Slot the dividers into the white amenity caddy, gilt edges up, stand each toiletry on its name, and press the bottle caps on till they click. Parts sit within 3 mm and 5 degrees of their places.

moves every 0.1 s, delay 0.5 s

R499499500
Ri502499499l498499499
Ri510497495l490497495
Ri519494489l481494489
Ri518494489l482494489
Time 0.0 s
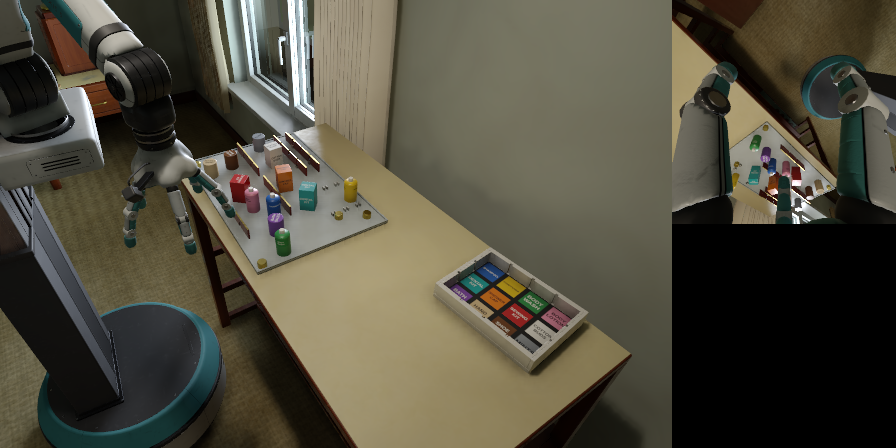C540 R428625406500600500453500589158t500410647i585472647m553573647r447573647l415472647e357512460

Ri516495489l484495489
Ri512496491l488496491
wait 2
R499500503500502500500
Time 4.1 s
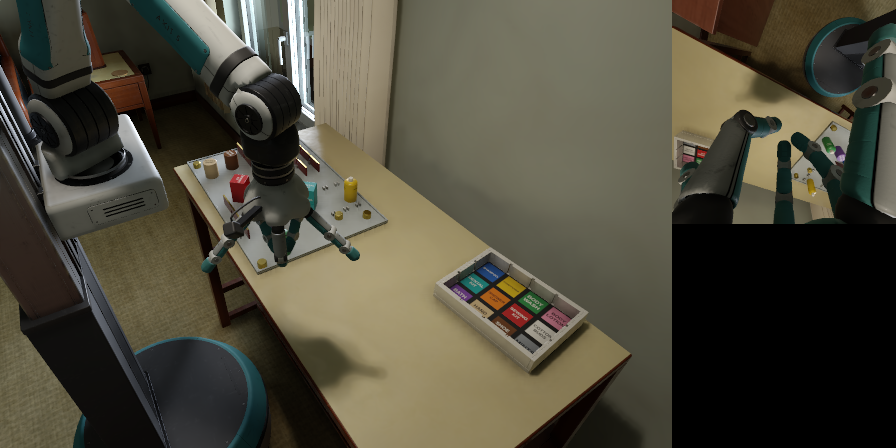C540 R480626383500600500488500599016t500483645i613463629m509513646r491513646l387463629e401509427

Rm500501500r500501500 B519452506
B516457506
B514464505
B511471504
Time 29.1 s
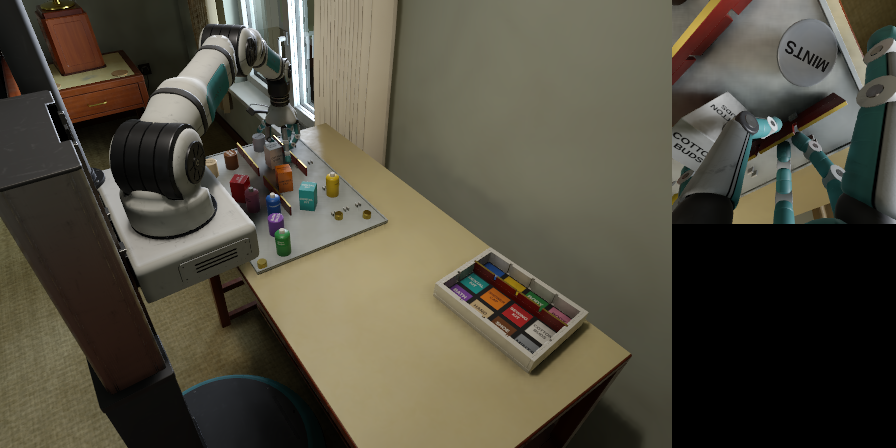C540 R453689580500600500586500551018t500483647i612464629m510514647r490514647l388464629e441581489

Rt500512494r505493495
Rt500513493
Rt500512493
Rm496493495
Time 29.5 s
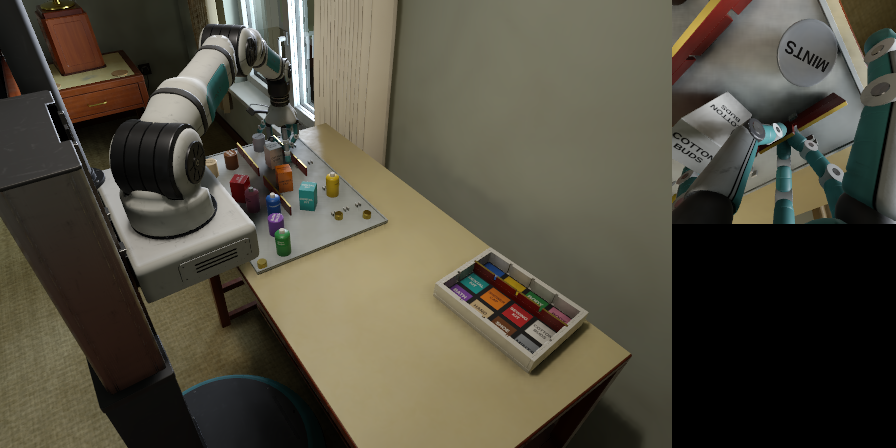C540 R454689580500600500586500551005t500492645i611464630m507509645r493509645l389464630e441581489

Rm496492495
hold
R500497499
R500490499
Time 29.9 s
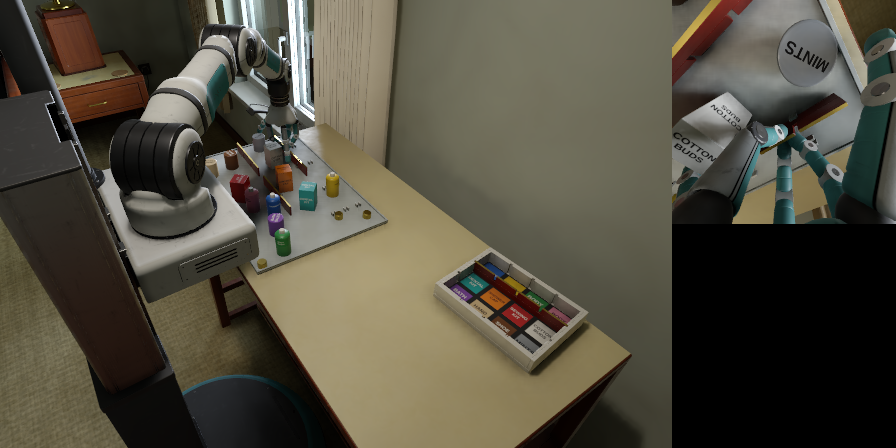C540 R453689580500600500586500551004t500494646i611464630m507510646r493510645l389464630e441581489

R501481498
R504470492
R510463485
R521463471
R531469457
R537478449499499500500
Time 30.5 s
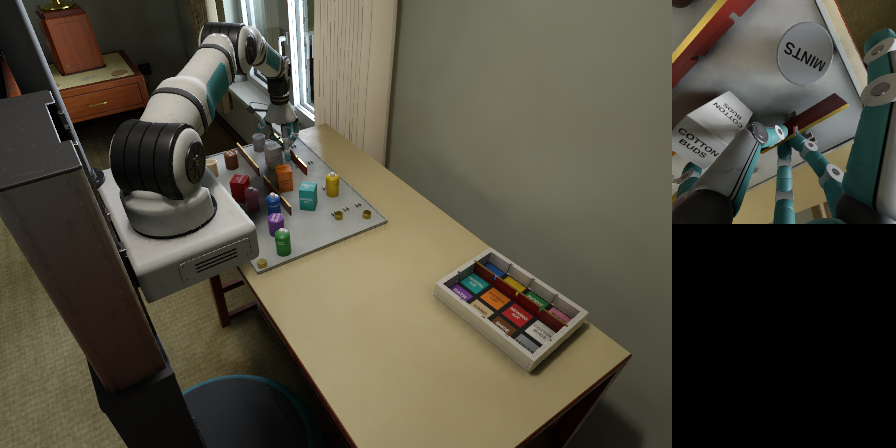C540 R454685580500600500586500551004t500494646i611464630m507510645r493510646l389464630e441578489

R540487446
R540493446499499499500
R540495446499499499500
R540496446498499499500
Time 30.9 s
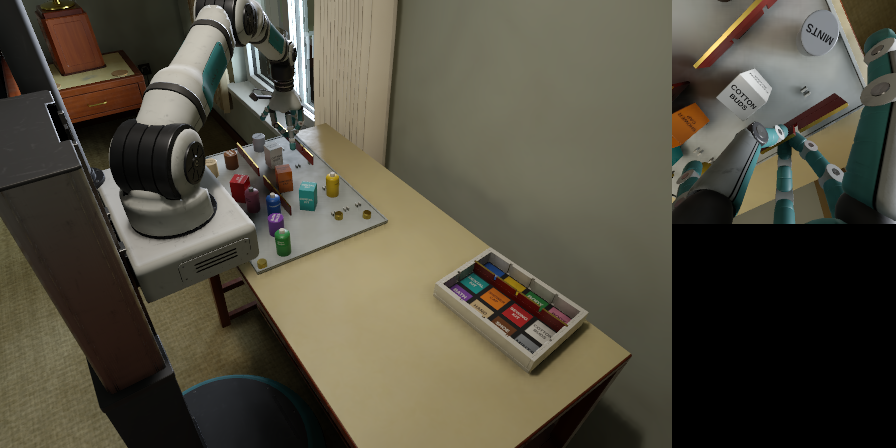C540 R462671569500600500586500551004t500494646i611464630m507510645r493510646l389464630e445557482

R541497445
R541497446499499499500
R540496446499498499500
R540496446
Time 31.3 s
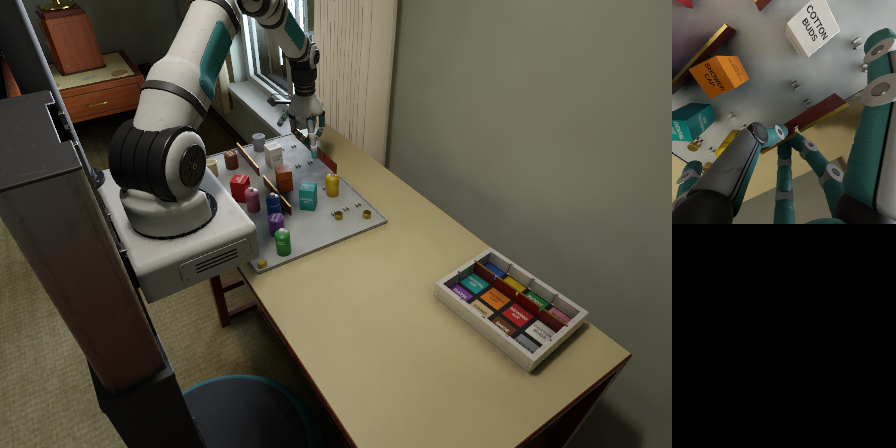C540 R478668549500600500585500553004t500494646i611464630m507510645r493510646l389464630e451545473

R540497446499499499500
R540497446499499499500
R540496446499499500500
R540496446498499500500
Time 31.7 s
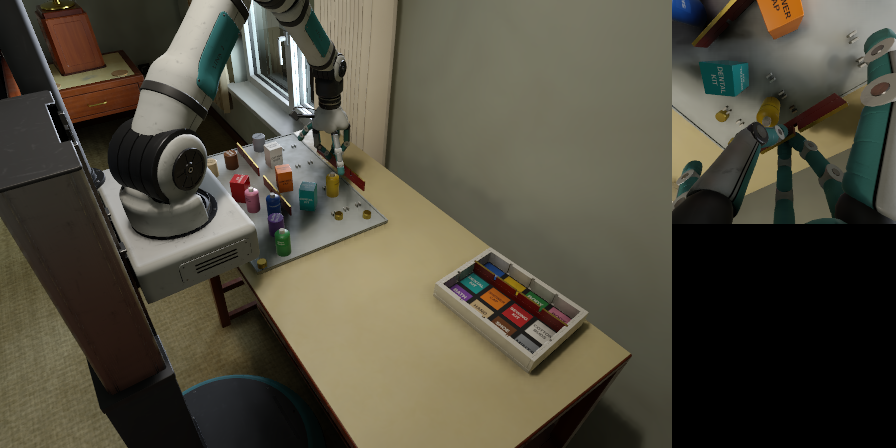C540 R496667526501600499584500554004t500494646i611464630m507510645r493510646l389464630e459535462

R540497446498499499500
R540497446499498499500
R541497446
R541497446499499499500
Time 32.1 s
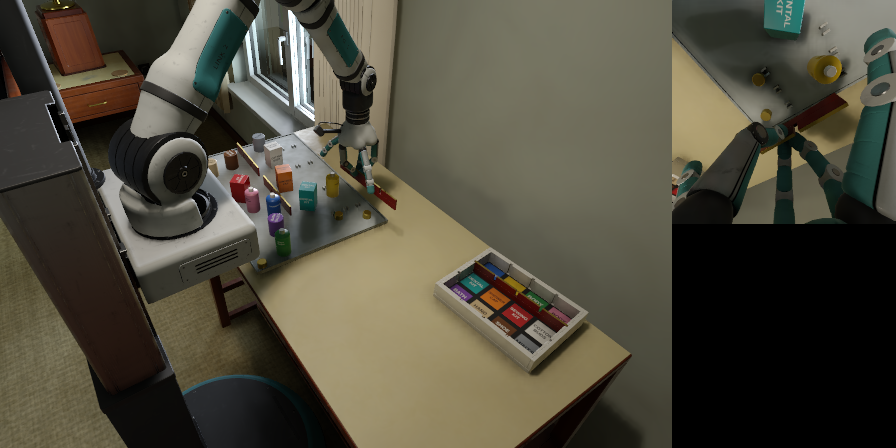C540 R514666503502600498583500556004t500494646i611464630m507510645r493510646l389464630e467530451

R540497446
R540497446499499498500
R540497446499499498500
R540497446499499499500
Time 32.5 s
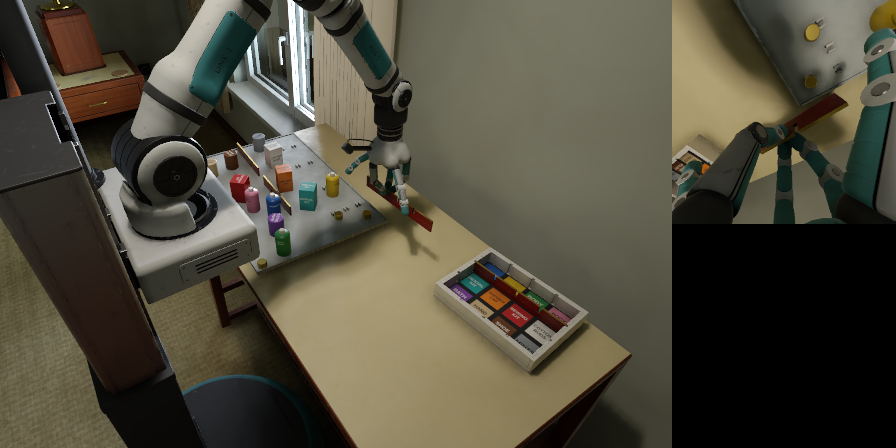C540 R532665480502600497582500558004t500494646i611464630m507510645r493510646l389464630e474528440

R541497447
R541500447499499500500
R540503447
R537510450
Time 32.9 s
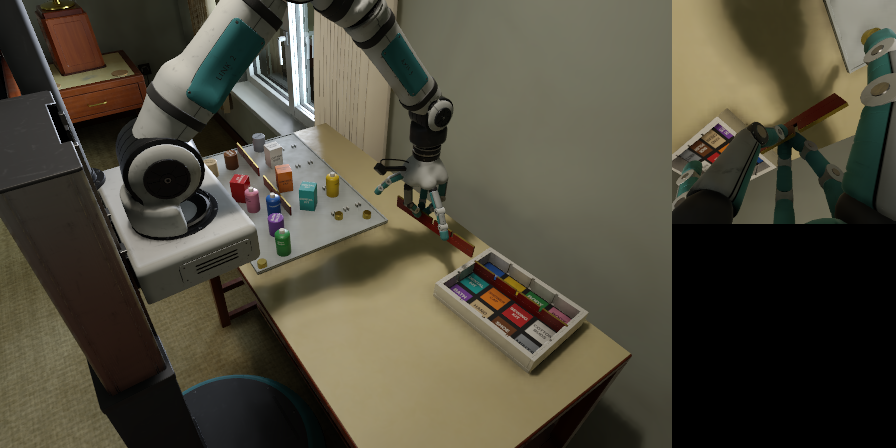C540 R550664457503600497581499559004t500494646i611464630m507510645r493510646l389464630e482528430

R532517456
R521521471
R511521485
R503516495
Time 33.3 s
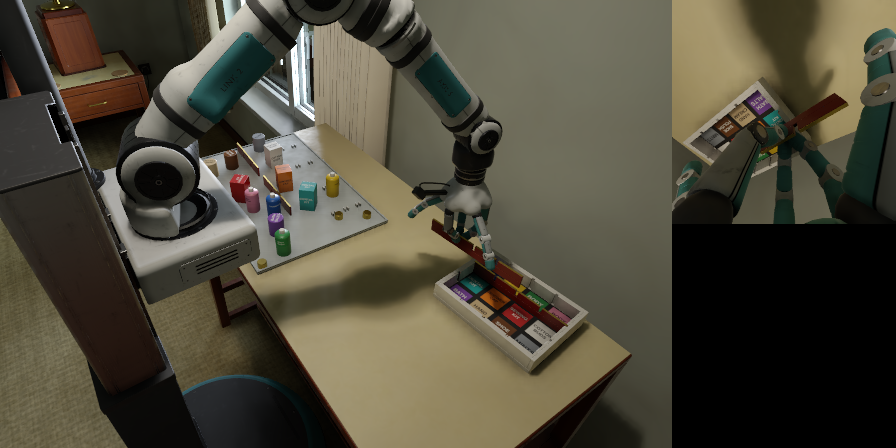C540 R568664435503600496580500560004t500494646i611464630m507510645r493510646l389464630e490533420

R499510499
R499504501500499499500
R499501501
hold
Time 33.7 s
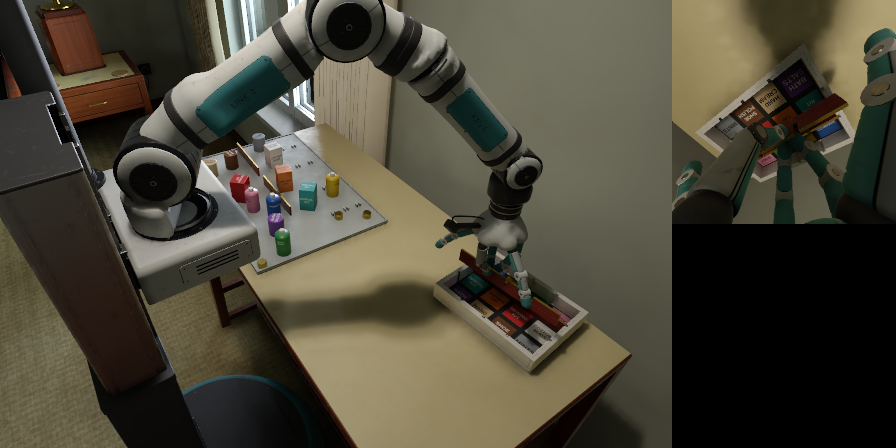C540 R580671419503600496580500560004t500494646i611464630m507510645r493510646l389464630e500542412

hold
hold
hold
hold
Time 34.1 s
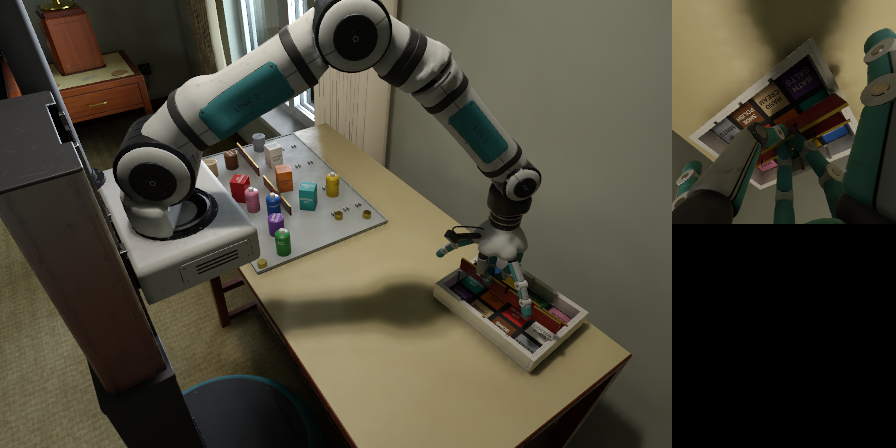C540 R581676418504600496579500561004t500494646i611464630m507510645r493510646l389464630e502546411

R499500501
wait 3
R497501499499501500500
R497504499499501501500
hold
R499501499
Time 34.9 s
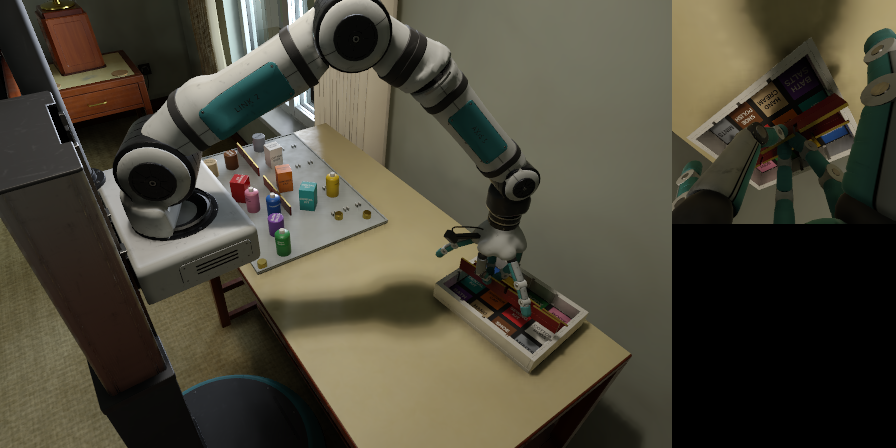C540 R581676418504600496579500561004t500494646i611464630m507510645r493510646l389464630e502546412

hold
hold
R499499500
hold
hold
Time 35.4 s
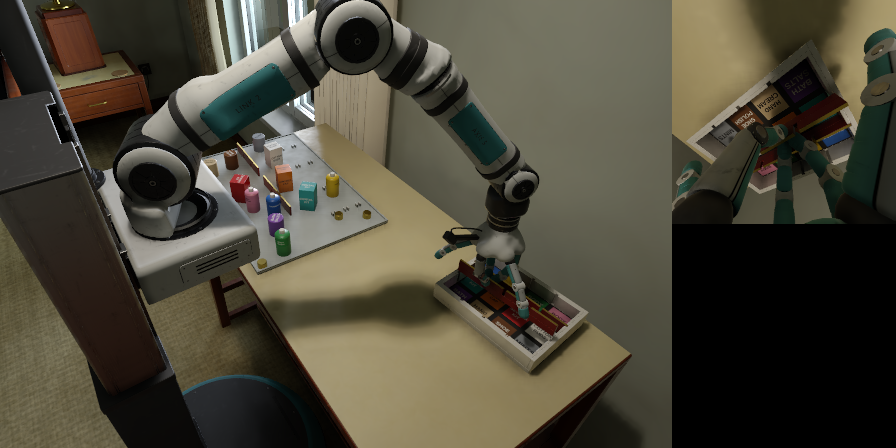C540 R580677418503600495580501560004t500494646i611464630m507510645r493510646l389464630e503547412

R499501499499500500500
R499502498
R499502499500500499500
R499501499
R499501500
R500501501
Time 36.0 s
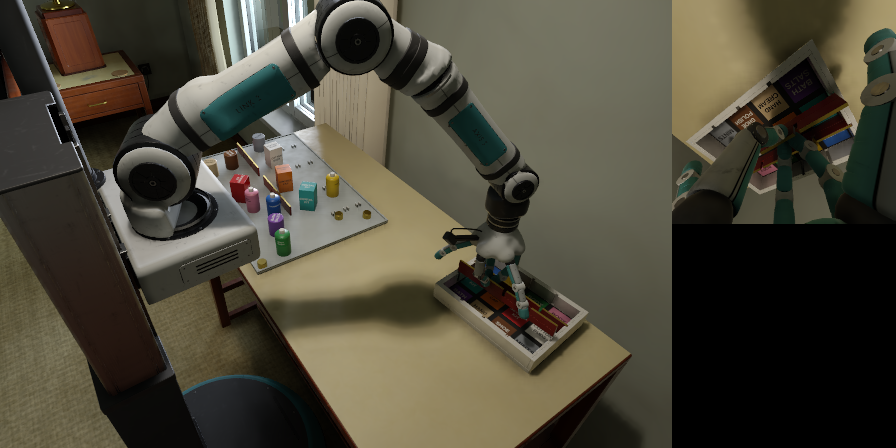C540 R580678418503600495580501560004t500494646i611464630m507510645r493510646l389464630e503547412

R501501501
R501501501
R500503501
R498505501
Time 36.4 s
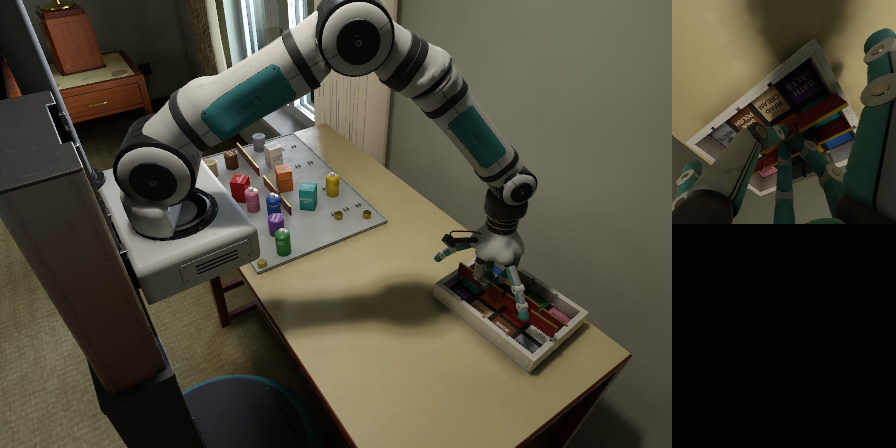C540 R580679418503600494580501560004t500494646i610464630m507510645r493510646l389464630e503547412

R497505500
R497503499
R497501499
R497501499
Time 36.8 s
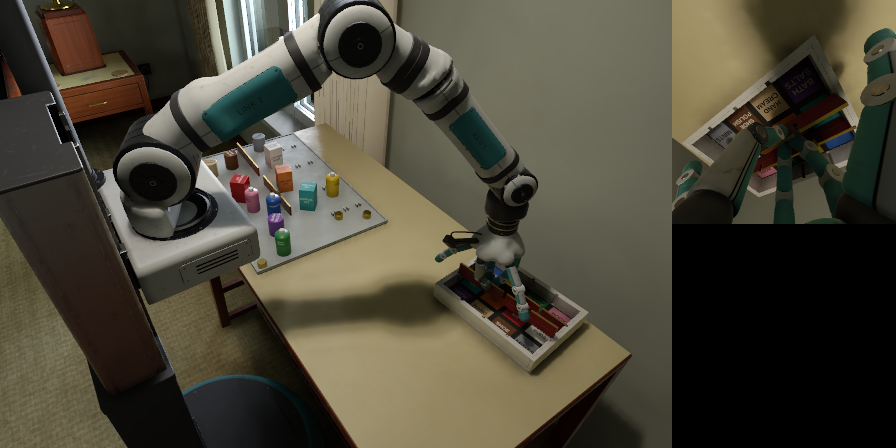C540 R581680418503600494580501560004t500494646i611464630m507510645r494510646l389464630e504548412

R499501499501500501500
R501501499503500502500
hold
hold
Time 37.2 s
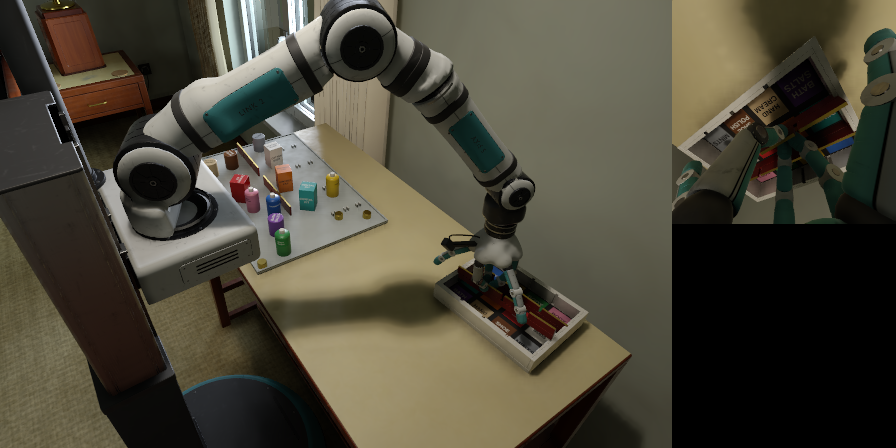C540 R580682418503600494580501560004t500494646i611464630m507510645r493510645l389464630e504549412

hold
R499502500499500502500
R500506500499499504500
R500509500501499503500
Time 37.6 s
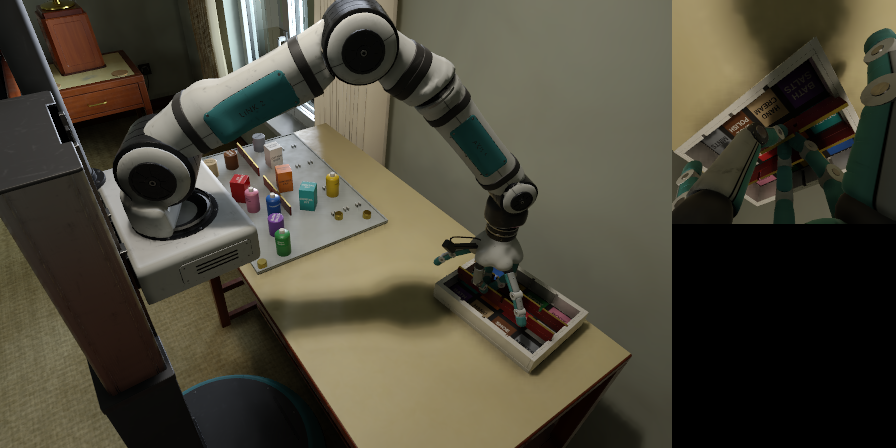C540 R581683418502600497580501560004t500494646i610464630m507510645r493510646l389464630e505550411

R499510500502500502500
R499507500
R499504500
hold
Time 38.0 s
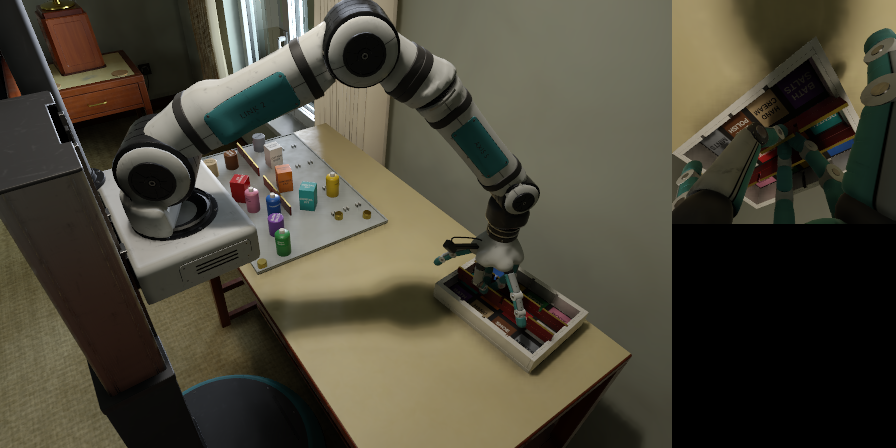C540 R581684418499600496579503561004t500494646i611464630m507510645r493510646l389464630e506553412

hold
Rt500509495m497494497r503494497
Rt500503498m499498499r501498499
R499499500t500499500i500500499m500501500r500501500l500501500
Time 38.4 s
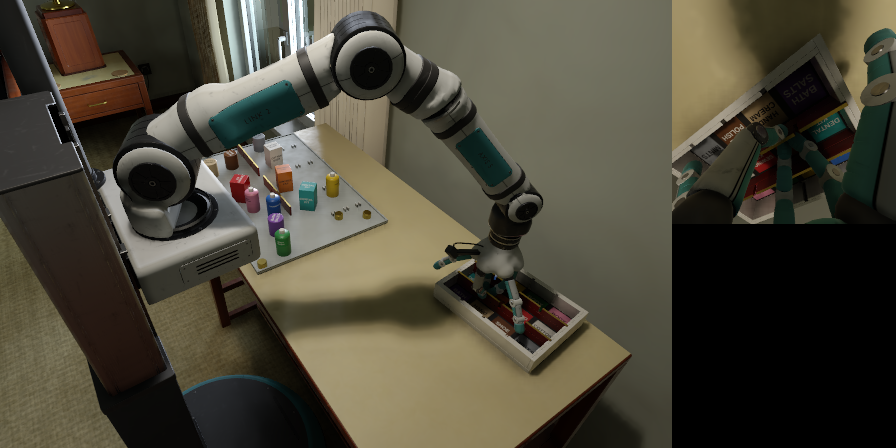C540 R581687418497600498579504561004t500494646i610464630m507510645r493510645l389464630e508555411

Ri500499500l501500500
Rt500499500i501500500m501501500r499501500l500499500
R499498499l499499499
R499491499t500497500m502502500r498502500
R498482501t500492500m504505500r497504500l499500500
R492474506500497500500t500491500i501500499r497504500
R482472513500493501500m503503501l498500499
R467478526499484501500i502499499m501500501r499500501
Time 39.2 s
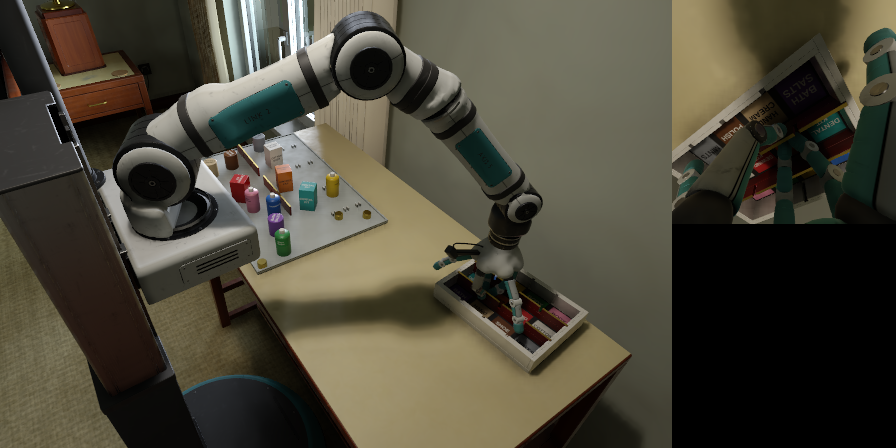C540 R581687418497600498579504561008t500492646i611464630m508512646r492512646l390464630e508555411

R453487537499475501500i501499500m500499501
R446492542499468501500m499498500
R445494542499465501500
R445496543498462501500
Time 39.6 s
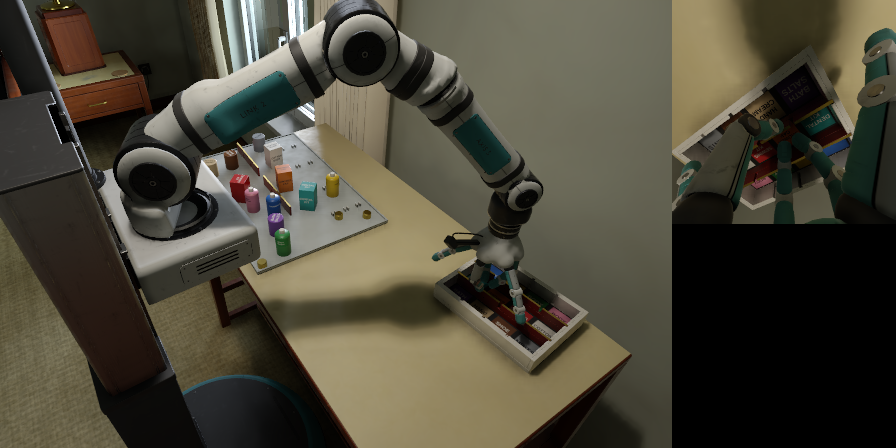C540 R578680420497600498577504563019t500484646i611464630m511516646r490515646l389464630e505551412

R445497542498459501500
R445497542498457501500
R445497542499456501500
R445497542499455500500
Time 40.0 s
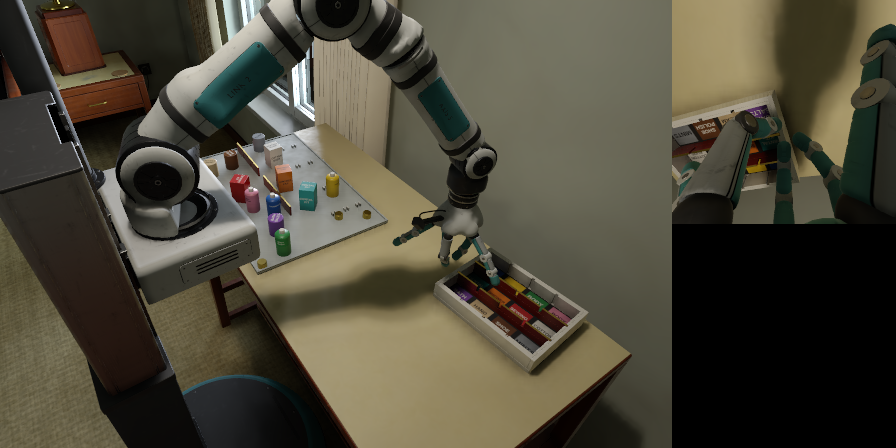C540 R555674438498600494541506591020t500482646i613463629m511515647r489515647l388464629e492535422

R446496541499455500500
R446496541499454500500
R446497541499454499500
R446497541499455499500
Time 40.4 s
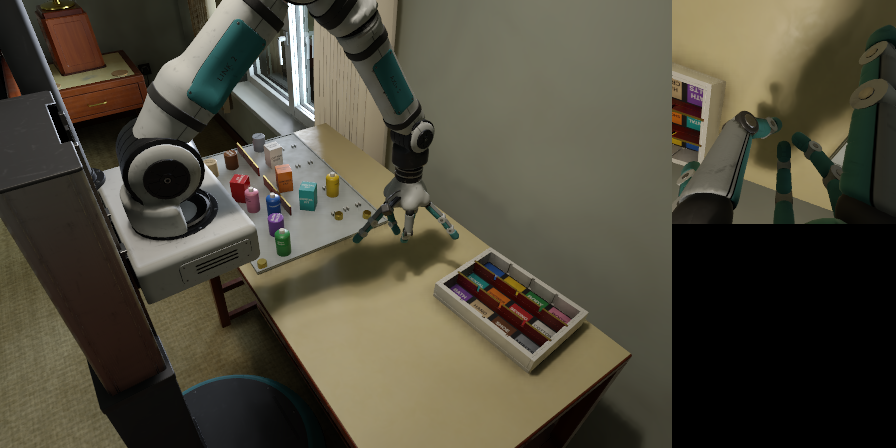C540 R532673456502600491478510597020t500482646i612463630m511514646r489515647l388464629e479527432

R446497541500456499500
R446497540500458499500
R446497540500459499500
R447497541501462500500
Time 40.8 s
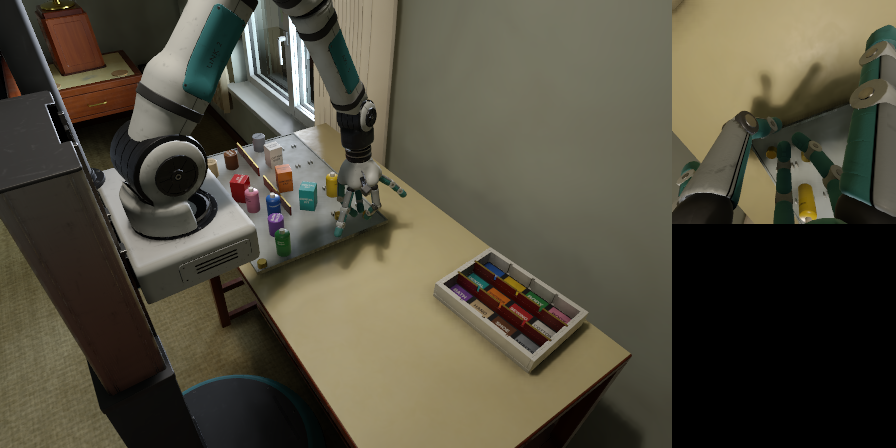C540 R508672474510599492421513560020t500482646i612463630m511514646r489515647l388464629e465523441

R447497541501465500500
R449498540501469500500
R453500537501474501500
R464502528500484501500
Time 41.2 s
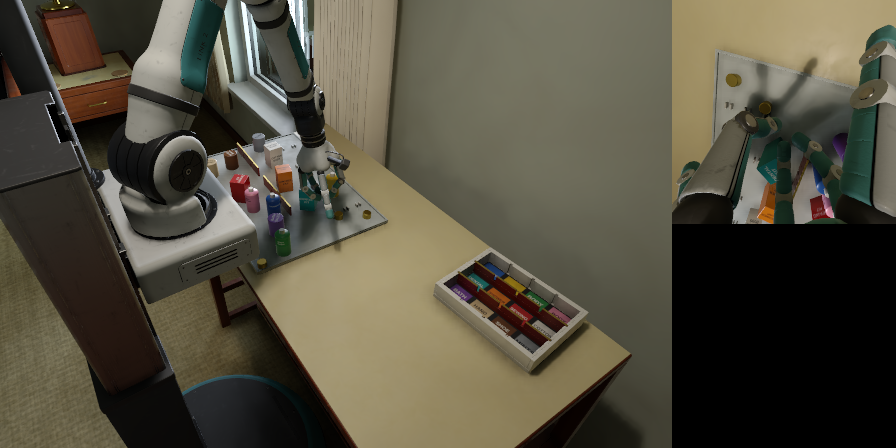C540 R487671490515599498402516508020t500482646i612463630m511514646r489515647l388464629e455521446

R476503519500492501500
R488505510
R496506502501500501500
R500504499
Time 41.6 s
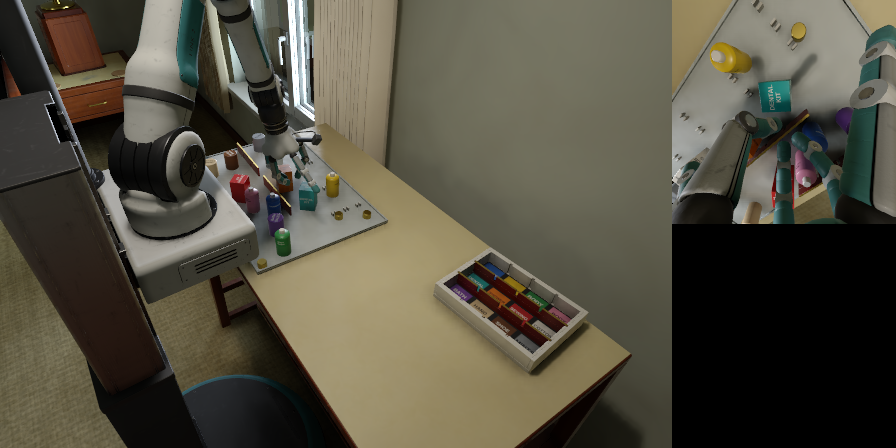C540 R464670508515599506411517458020t500482646i612463630m511514646r489515647l388464629e443521452

R501502499
hold
hold
hold
